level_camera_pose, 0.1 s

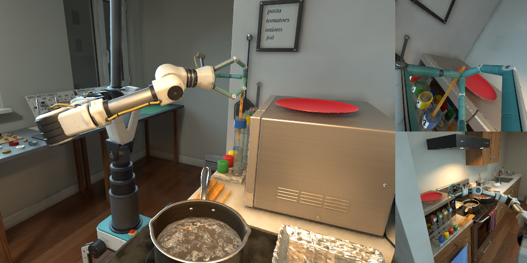R 186 66 896, 95 -1 30, 30 1 -95, 2, tips 0 -9 162, 4 5 168, -4 6 168. Base. Camera 1384, 0 29 96, 100 -2 0
R546517474595499530530501405002t500500500i500500500m500500500 B500500500

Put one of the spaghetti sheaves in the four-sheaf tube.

R546525473598499521521500402001t500509496i487489488m513490489
